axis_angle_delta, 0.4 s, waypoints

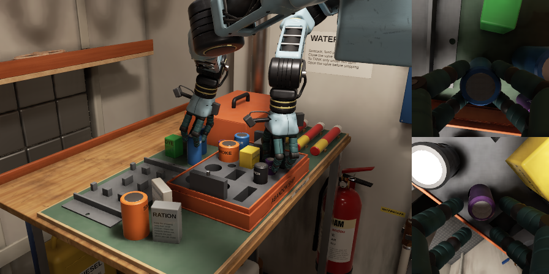R 265 -50 988, 2 -3 -100, 71 -70 3, 35, tips 18 -25 131, 19 27 131, -19 18 129, -19 -18 129. L 529 -65 990, 24 4 -97, 15 -99 0, 21, tips 19 18 130, 19 -18 130, -19 -19 130, -19 19 130. Base. Camera -77 761 1382, 53 -77 -36, -83 -56 -1

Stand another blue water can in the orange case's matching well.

right position: 0.1 0.0 1.2; rotation: 0.54 -0.84 -0.05 0.3; gripper: 3.3; thumb: 0.0 -0.1 0.0; index: 0.0 -0.2 0.0; middle: 0.0 0.6 0.1; ring: 0.0 -0.7 0.2
left position: -0.2 0.2 0.8; rotation: 0.03 0.08 1.00 1.0; gripper: 0.6; thumb: -0.1 -0.9 -0.3; index: 0.0 1.5 -0.6; middle: 0.0 1.6 -0.6; ring: 0.0 -1.7 -0.6
base: 0.0 0.0 0.0
